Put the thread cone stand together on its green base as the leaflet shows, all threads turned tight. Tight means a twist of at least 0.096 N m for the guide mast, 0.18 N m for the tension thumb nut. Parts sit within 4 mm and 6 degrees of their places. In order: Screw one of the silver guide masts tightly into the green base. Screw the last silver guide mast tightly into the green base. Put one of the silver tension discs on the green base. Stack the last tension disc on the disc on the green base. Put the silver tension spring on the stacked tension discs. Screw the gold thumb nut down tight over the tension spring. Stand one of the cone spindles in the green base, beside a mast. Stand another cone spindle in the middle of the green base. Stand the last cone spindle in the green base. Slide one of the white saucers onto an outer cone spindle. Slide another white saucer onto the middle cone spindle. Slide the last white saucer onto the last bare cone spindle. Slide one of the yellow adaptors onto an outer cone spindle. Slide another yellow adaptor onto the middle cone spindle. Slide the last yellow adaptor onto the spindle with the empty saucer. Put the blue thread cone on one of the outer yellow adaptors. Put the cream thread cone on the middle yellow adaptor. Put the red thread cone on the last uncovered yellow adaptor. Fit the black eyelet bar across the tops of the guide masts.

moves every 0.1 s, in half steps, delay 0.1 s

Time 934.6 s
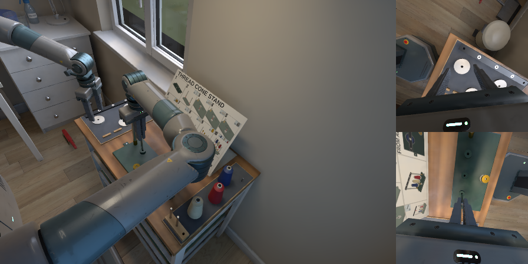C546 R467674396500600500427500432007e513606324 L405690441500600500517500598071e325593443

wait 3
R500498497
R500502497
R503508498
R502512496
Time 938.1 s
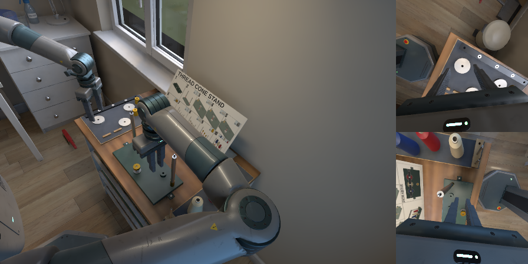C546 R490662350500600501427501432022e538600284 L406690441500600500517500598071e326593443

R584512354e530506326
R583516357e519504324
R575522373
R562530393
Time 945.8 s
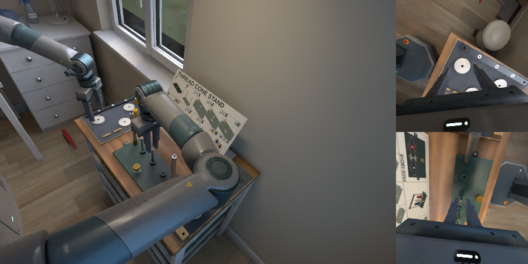C546 R480671380500600500427500432022e526605308 L406690441500600500517500598071e326593443

R529474367
R545490351e563490371
R559498344e562494352
R571502343
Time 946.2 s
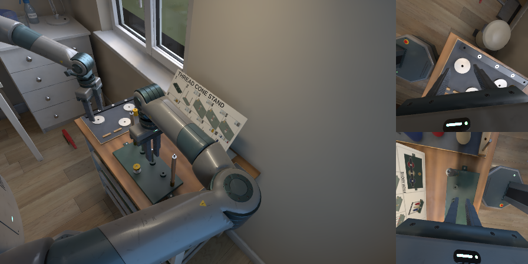C546 R484664363500600501427501432022e534602293 L406690441500600500517500598071e326593443

R578504346
R580508352
R573516366
R562524389
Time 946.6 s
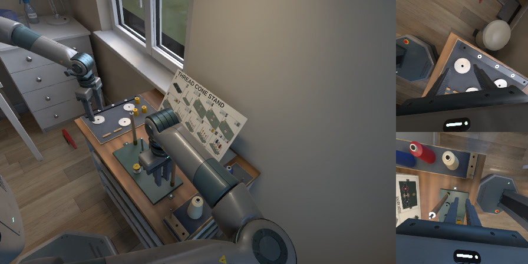C546 R496665339500600501427501432022e542602267 L406690441500600500517500598071e326594443

R542532424
R525536456
R512526479
R503516491
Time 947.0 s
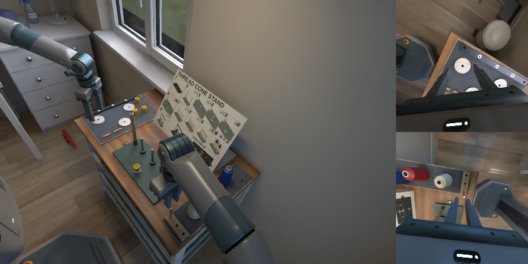C546 R504669324499600501427500432022e543605249 L406689440500600500517500598071e326594443

hold
hold
hold
hold
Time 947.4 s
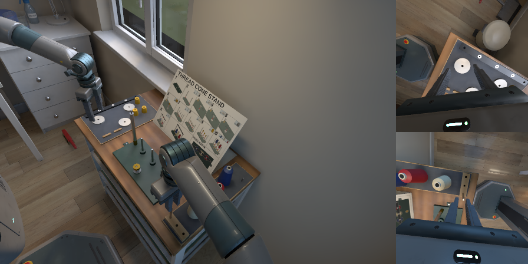C546 R504672323500600500427500432022e543606248 L406690441500600500517500598071e326594443

R498514494 L500516500
R496528491 L500536500
R495544489 L500550500
R495548493 L499550498
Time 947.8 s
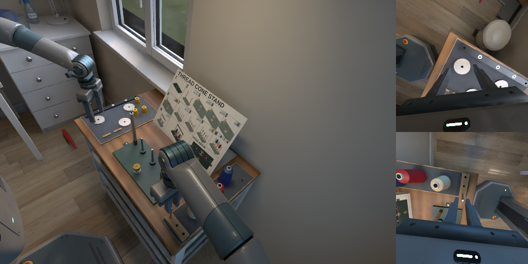C546 R504674323500600500427500432022e543607248 L406693441500600500517500598071e326594443

R498538497 L499536498
R499524498e498508501 L499520498
R499510498
hold
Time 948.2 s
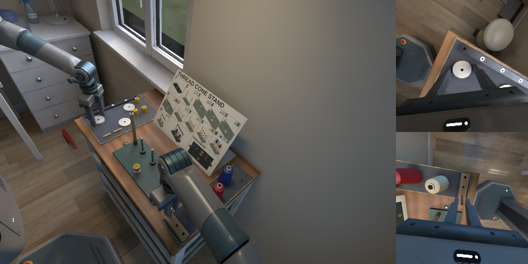C546 R504680323500600500427500432022e543611247 L406699441500600500517500598071e328596443

hold
hold
R499498498502500499478 L500498497500500500460
L500498497500500500460
L499498498500500500460
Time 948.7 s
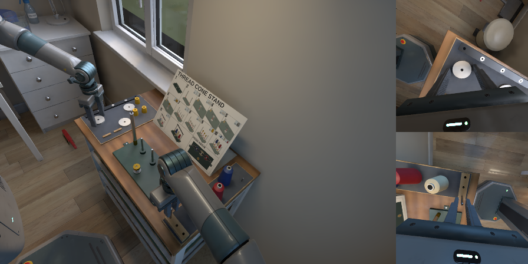C546 R504680323500600500427500432018e543610247 L406699441500600500517500598070e328596444

L499498498500500500490
L499498498500500500490
L499498498500500500490
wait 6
L499500498
hold
hold
R499474498
R497452500
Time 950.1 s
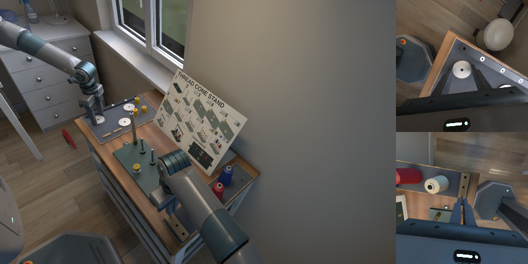C546 R504680322500600501427501432007e543610247 L406699441500600500517500598056e328596444

R486434512
R471432528
R445444561
R425460589
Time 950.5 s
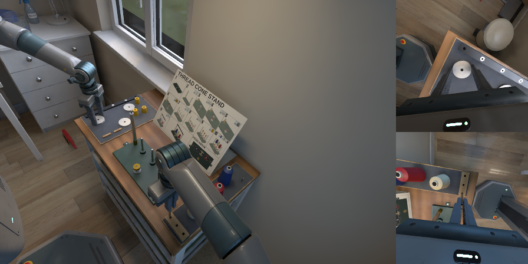C546 R502672324500600501427501432007e543606250 L406699441500600500517500598056e328596444

R419482618e478492661
R428498635e466498668
R459510648
R489516649
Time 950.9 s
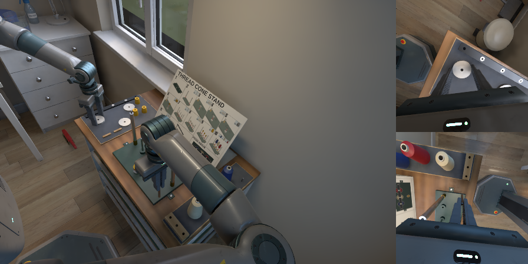C546 R491668341500600500427500432007e541604273 L406699441500600500517500598056e328596444

R515518633
R527520608
R524524573
R516526540
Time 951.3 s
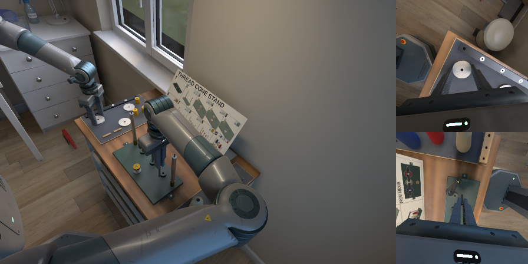C546 R490671363500600499426499432007e535605291 L406699441500600500517500598056e328596444

R509522516
R505512504
hold
hold
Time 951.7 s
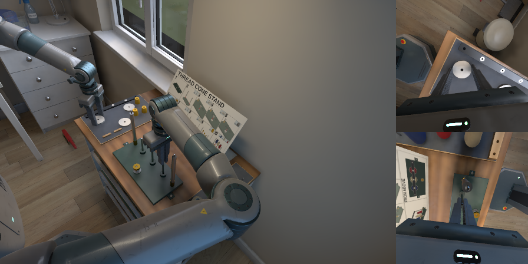C546 R492675368500600500427500432007e533607294 L406699441500600500517500598056e328596444

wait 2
R500502497
R499506496
R499510496
R500512497
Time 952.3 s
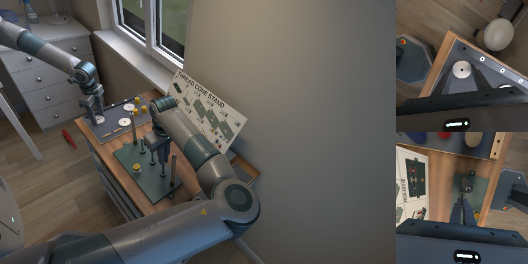C546 R493675368500600500427500432007e533608293 L406699441500600500517500598056e328596444

R500512497
R500512497
R500512497
R500512497
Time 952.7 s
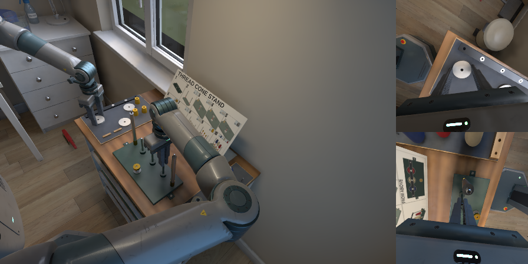C546 R493677368500600501427500432007e533609293 L406699441500600500517500598056e328596444

R500512497
R500512497
hold
R499504498
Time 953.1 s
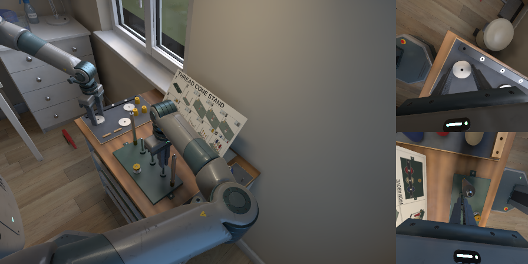C546 R493679368500600501427500432007e533611293 L406699441500600500517500598056e328596444

hold
hold
R500500497500500500515 L505478489
R500496497 L516456477
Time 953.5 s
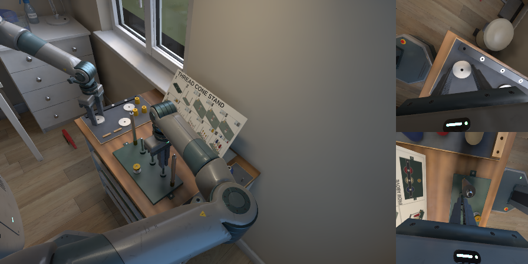C546 R493680368500600501427501432007e533611293 L406699441500600500517500598056e328596444

R500474497 L541436447e536472509
R502450499 L565432418e570464517
R515432507 L585436392
R536432516 L597442377
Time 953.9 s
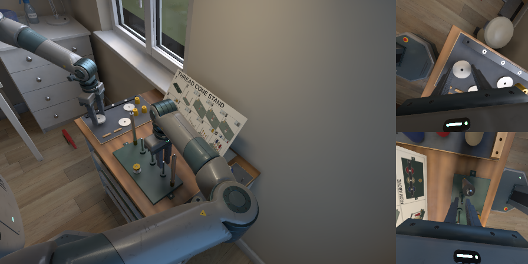C546 R493677368500600500427501432022e534609293 L411692435500600500517500598056e332593445

R573440535 L602448370500500500500
R606452548500500500538 L603450368e658468510
R637470539 L603450368e664464501
R656486521 L603448368e670462489
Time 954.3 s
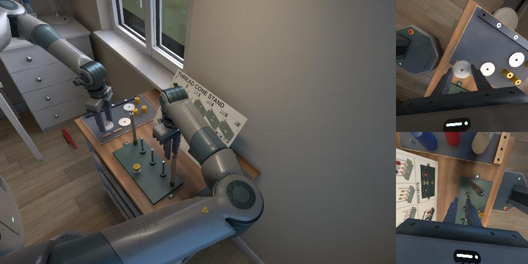C546 R502668373500600500427500432039e534603294 L427683415500600501517499598056e353588448

R665498492 L604448369e668462478
R669500473 L608448371
R667496457 L615452378
R661490451 L625458386
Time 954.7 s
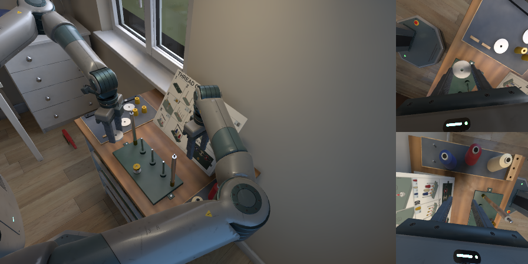C546 R527666375499600500427499432060e536601290 L443675395500600501517499599056e380582445

R644492451 L636468398e662482436
R620498455 L645476411e655488426
R580512468 L651486426
R547524480 L652492438
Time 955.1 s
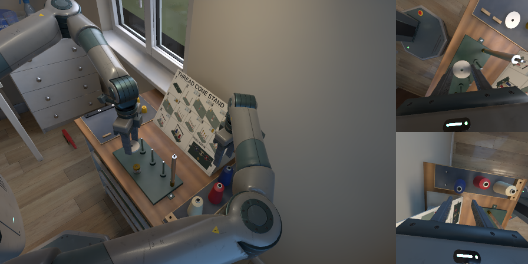C546 R551665367499600500427500432060e538600282 L464669378499600500517500598056e407578435

R518522490 L638500453
L616504463
L577514478
L542520487
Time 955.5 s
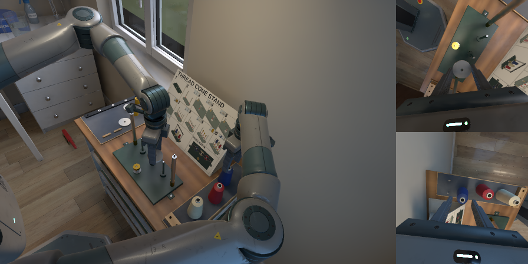C546 R557669365500600501427500432060e539602281 L487669369499600500517500598056e426580423

R497498500 L517518496
hold
hold
L498500501
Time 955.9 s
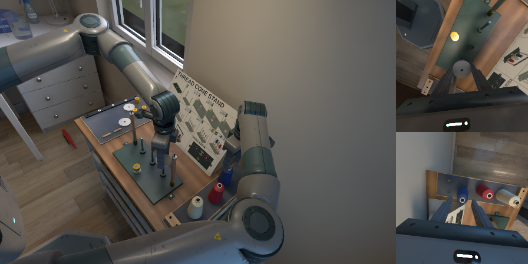C546 R557669365500600501427501432060e539602281 L493672368500600500517500599056e430582420

hold
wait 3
R496498501 L497498502
R494496502
hold
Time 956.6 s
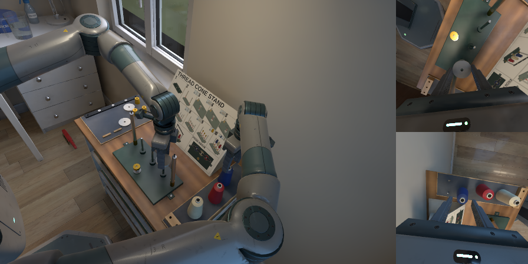C546 R557669365500600501426500432060e539602281 L493672368500600500517500598056e430582420

L496498501
R497498500
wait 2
L497500500
L497504500
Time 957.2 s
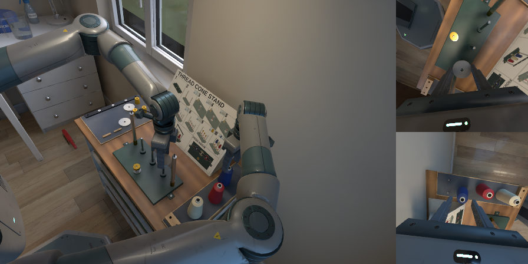C546 R557669365500600501427500432060e539602281 L493672368500600500517500598056e430582421

L497508500
L499510498
L499512498
L499510498
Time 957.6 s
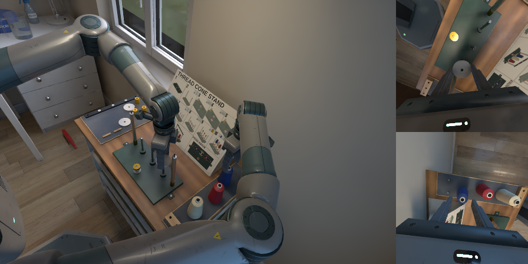C546 R557669365500600501427500432060e539602281 L493673368500600500517500598056e430583421

L497508500
L498504501
hold
hold
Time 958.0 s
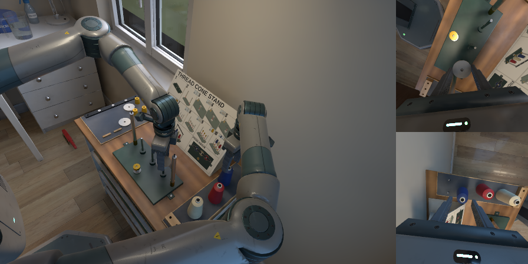C546 R557669365500600501427500432060e539602281 L493675368500600500517500598056e430584421

hold
L497522500
L497546500
L497574500e510548498
L497586500e514552492
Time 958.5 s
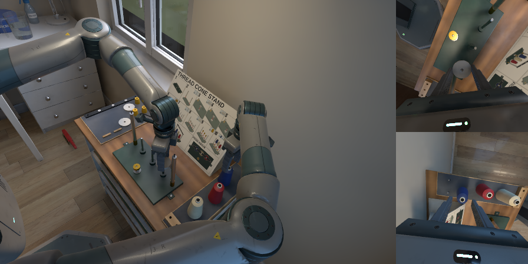C546 R557669365500600501427501432060e539602281 L493678368500600500517500598056e430586421

L497584500
L497572500
L497544500
hold
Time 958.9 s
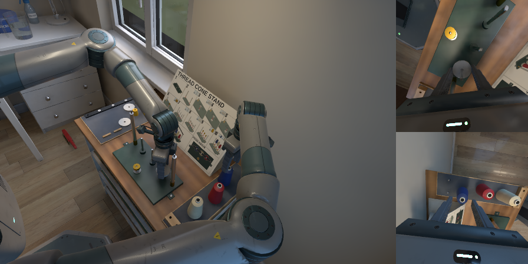C546 R557669365500600501427500432060e539602281 L493691368500600500517500598056e432594420

hold
hold
L498500501500500500515
L498498501
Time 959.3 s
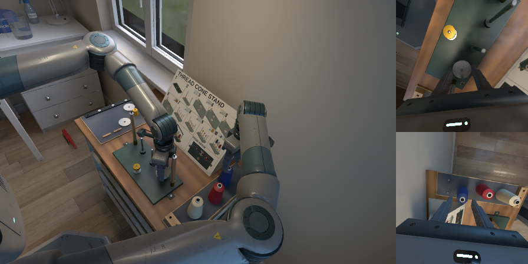C546 R557669365500600501427501432060e539602281 L493694368500600500517500598056e432595419

hold
hold
L497492500
L496474501500502500500
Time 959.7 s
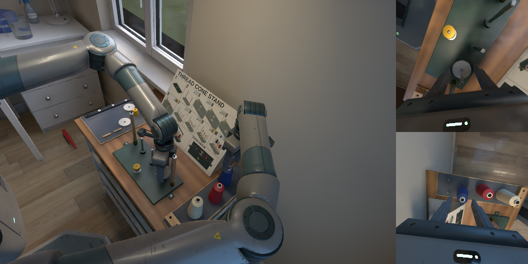C546 R557669365500600501427500432060e539602281 L493694368500600500517500598071e432596420

L490452507500504500500
L471430528500516500500
L449418553500528500500
L424420580500542500500
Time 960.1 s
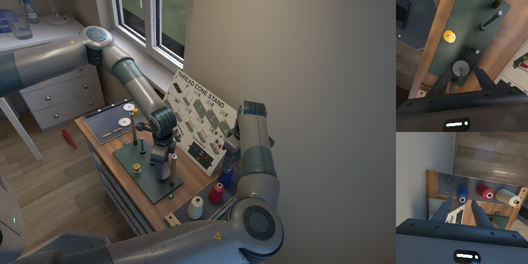C546 R557669365500600501427500432060e539602281 L491687370500600500522500598071e431592421

L407426597500552500500
L397440608500560500500e372462575
L391452613498566501500e365472569
L391468617500570503500e358480565
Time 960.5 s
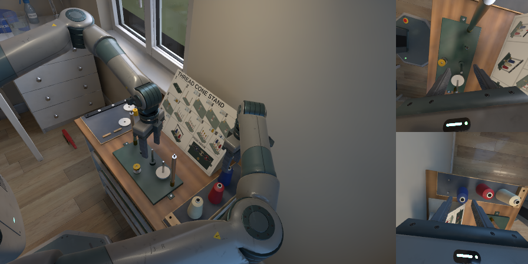C546 R557669365500600501427500432060e539602281 L477676386501600500548499588071e414584432

L391482620501572502500
L395500622501572502500
L400514626501572502500
L409524632501570502500
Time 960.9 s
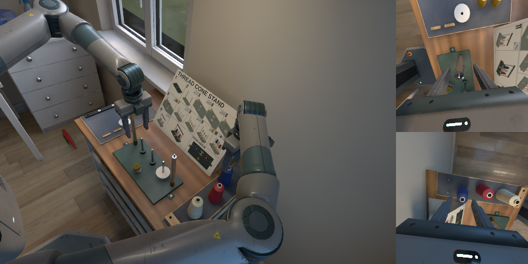C546 R557669365500600501427500432060e539602281 L460673405501600500578499562071e390582442

L420530636501568502500e388526522
L431532643501564502500e401526515
L442530648501560502500e421522509
L452530651501548502500e436522506
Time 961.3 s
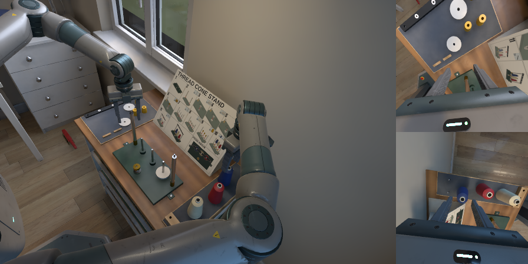C546 R556669365500600501427501432060e539602281 L448678427500600500596500530071e370586447

L458528653503538500500e453520503
L461528651
L464528647502512499500
L467528631
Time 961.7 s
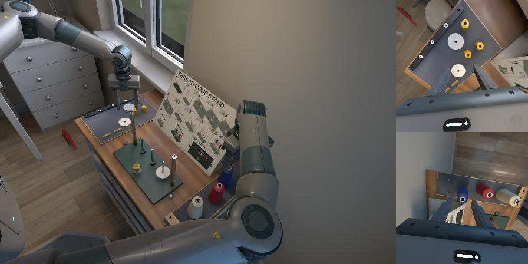C546 R556669365500600501427501432060e539602281 L441683452500600500600500510071e360589448

L475526608
L483528570
L491526540503500500500
L496518515
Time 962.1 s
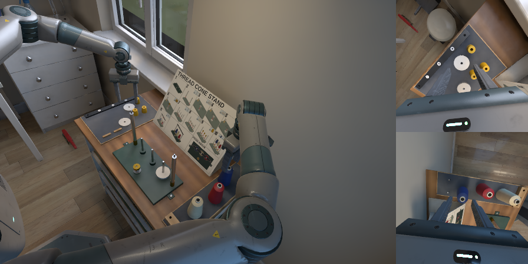C546 R556669365500600500427501432060e539602281 L437688468500600499600500509071e358593448

hold
hold
L500498497
hold
hold
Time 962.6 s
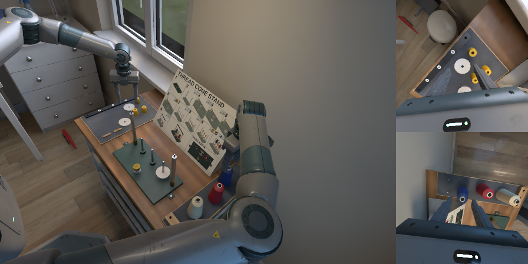C546 R556669365500600500427500432060e539602281 L437690470500600500600500509071e358595448

hold
hold
L502496496
L503496493
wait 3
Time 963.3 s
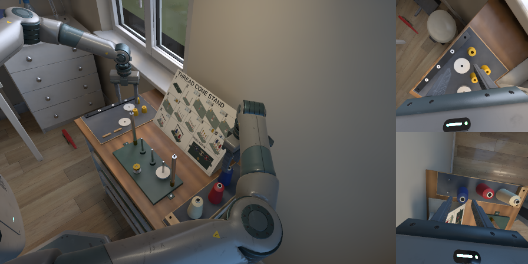C546 R556669365500600500427500432060e539602281 L437690469500600500600500509071e359595448

hold
L500516497
L500534497
L499550498
L499550498
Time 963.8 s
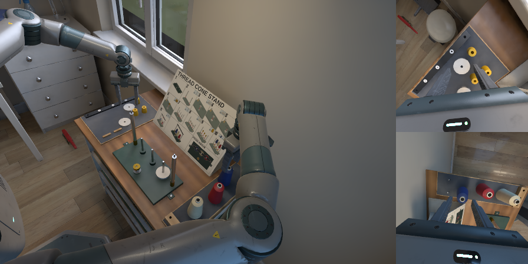C546 R556669365500600500427501432060e539602281 L437693469500600500600500509071e359596448

L500536500
L499520498
hold
hold
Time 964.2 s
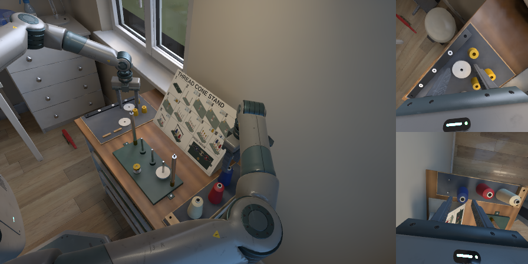C546 R556669365500600500427500432060e539602281 L437699470500600500600500509071e361599448

hold
L500498497500500500460
L500498497500500500460
L500498497500500500460
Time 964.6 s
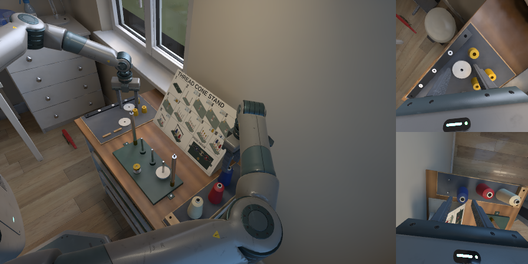C546 R556669365500600500427500432060e539602281 L437699469500600500600500509070e361599448

L499496498500500500490
L499496498500500500490e510496500
L499496498500500500490
hold
hold
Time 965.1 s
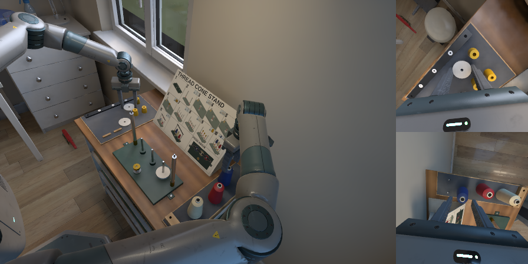C546 R556669365500600500427500432060e539602281 L437699470500600500600500509056e361599448

hold
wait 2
L499472496
L501442494
L506400488
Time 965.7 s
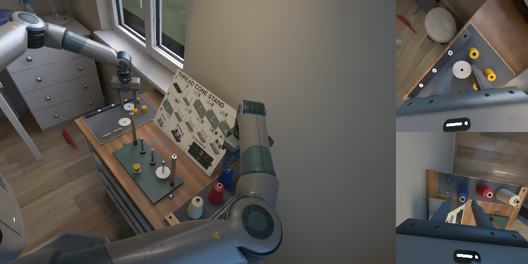C546 R556669365500600500427500432060e539602281 L437698469500600500600500509056e361598448

L513370481
L527360462e505438497
L539370441e524438496
L560402414
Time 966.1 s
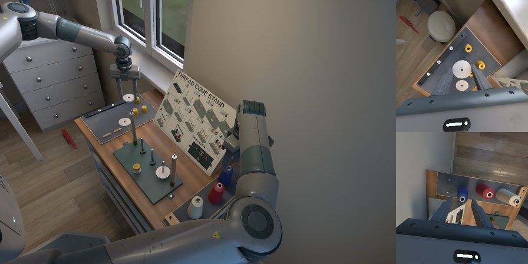C546 R556669365500600500427500432060e539602281 L440679466501600500600499509056e358591448

L577438393
L590468377
L597482367e604482488
L601488361e611484484
